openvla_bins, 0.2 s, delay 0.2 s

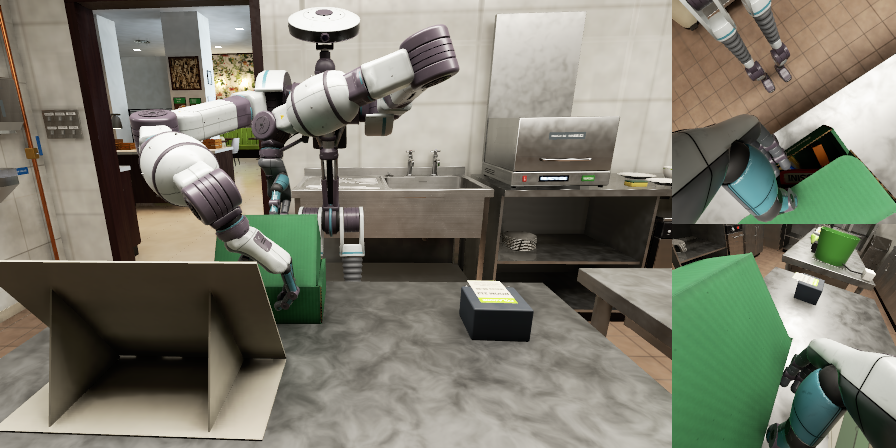R -160 152 816, -21 83 52, 97 25 -2, 59, tips 22 18 153, 30 97 155, 5 98 155. L -159 -17 978, -3 80 -60, -4 -61 -79, 32, tips 21 -31 154, 30 -84 156, 6 -82 154. Base. Camera 453, -1 -96 -27

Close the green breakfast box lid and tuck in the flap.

128 128 128 128 128 128 126 128 128 128 128 129 127 128 128 128 131 110 122 152 127 126 106 127 124 128 128 128 128 128 128 128 128 128 128
